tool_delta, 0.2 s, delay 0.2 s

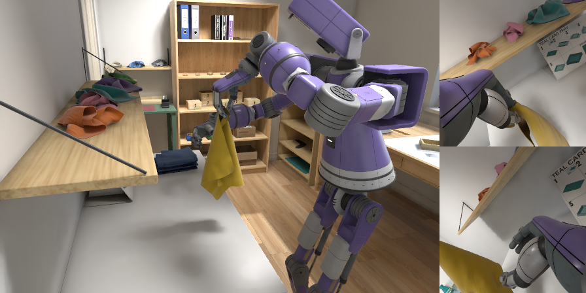R -42 390 1181, 33 17 -93, -94 0 -34, 46, tips 15 16 125, 21 77 125, 4 77 126, -13 78 122. L 17 222 941, -3 99 12, 99 1 17, 0, tips 15 -38 125, 21 -51 126, 5 -44 123, -13 -47 121. Base. Camera 1460, 1 33 94, 100 -2 0

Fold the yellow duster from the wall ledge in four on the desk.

R493501515500502500499t500500500i500500500m500500500r500500500 L484494498504475499500t504463480i497522489m500507496r500499500
